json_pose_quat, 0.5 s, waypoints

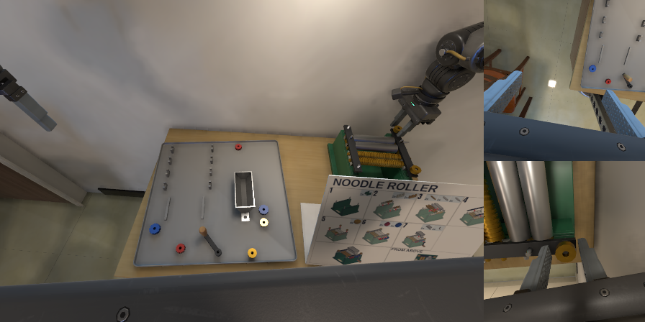R 578 -569 150, 0 0 -100, 100 0 0, 37. L 420 400 396, 0 0 -100, -17 -98 0, 110. Base. Head -3 56. Camera 121 -4 670, 56 -3 -83, -5 -100 0
{"right": {"position": [0.578, -0.569, 0.150], "rotation": [0.000, -0.707, -0.707, 0.000], "gripper": 0.037}, "left": {"position": [0.420, 0.400, 0.396], "rotation": [0.001, 0.996, -0.087, 0.000], "gripper": 0.110}, "base": [0.000, 0.000, 0.000], "head": [-0.055, 0.977]}

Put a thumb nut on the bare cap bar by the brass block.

{"right": {"position": [0.571, -0.544, 0.177], "rotation": [0.000, -0.690, -0.723, 0.000]}}
